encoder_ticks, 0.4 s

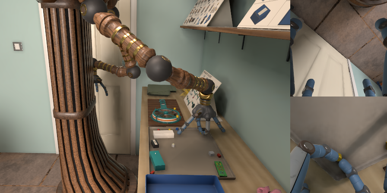R joints 43 61 -106 84 61 -73 -51, 672 -210 11, 0 -1 -100, -17 98 -1, 8, tips 0 -14 163, 138 0 164, 0 14 163, -135 0 167. L joints 15 27 131 118 -20 -100 -63, -117 519 1, 0 0 -100, 0 -100 0, 195, tips 0 110 179, 110 0 179, 0 -110 179, -110 0 179. Torso joints 508. Base. Camera 337 -1375 611, 0 95 -31, 100 1 2
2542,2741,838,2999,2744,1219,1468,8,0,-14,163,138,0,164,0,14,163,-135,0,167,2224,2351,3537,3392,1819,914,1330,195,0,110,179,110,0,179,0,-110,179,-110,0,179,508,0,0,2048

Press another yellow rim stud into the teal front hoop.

2547,2748,843,3014,2747,1208,1472,0,0,-11,160,129,0,170,0,10,160,-134,0,167,2224,2351,3537,3392,1819,914,1330,195,0,110,179,110,0,179,0,-110,179,-110,0,179,508,0,0,2048
